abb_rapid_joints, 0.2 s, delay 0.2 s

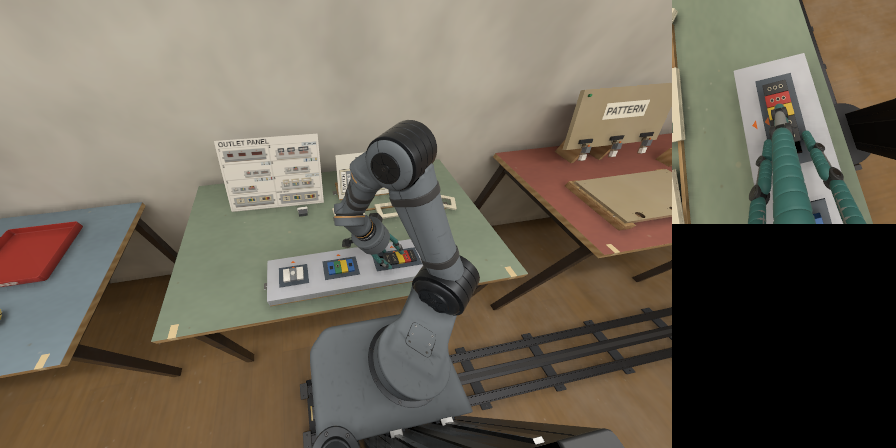R joints 43 -82 29 136 -51 51 120, 381 -102 79, 0 -54 -84, -87 -41 27, 60. Torso joints 753. Base. Camera 15 156 761, 62 -11 -78, -17 -99 0
MoveAbsJ [43.1,-81.6,29.0,135.9,-50.9,50.6,119.8], vmax, fine, tool0;
g_MoveTo 60.0;
Set_torso [752.6];
Set_base [0.0,0.0,0.0];

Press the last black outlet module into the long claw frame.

MoveAbsJ [42.5,-80.8,26.8,136.2,-50.3,52.5,117.5], vmax, fine, tool0;
Set_base [0.0,-0.2,0.0];
